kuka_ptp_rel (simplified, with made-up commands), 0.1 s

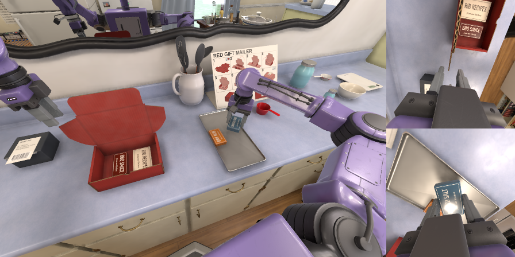R joints 107 75 76 97 -49 -112 107, 493 -418 78, 0 0 -100, -75 -67 0, 55. L joints 132 21 44 57 -5 -108 -44, 615 217 242, 1 -7 -100, -99 16 -2, 32. Torso joints 753. Base. Camera 124 -34 554, 63 -29 -72, -42 -91 0

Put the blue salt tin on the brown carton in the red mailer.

R: PTP_REL {A1 -1.05, A2 -1.56, A3 1.95, A4 1.53, A5 0.95, A6 -0.75, A7 1.60}
R: GRIP(42.4)
L: PTP_REL {A1 -0.09, A2 -0.02, A3 -0.01, A4 0.02, A5 -0.09, A6 0.14, A7 -0.05}
SET_torso({t1 0.9})
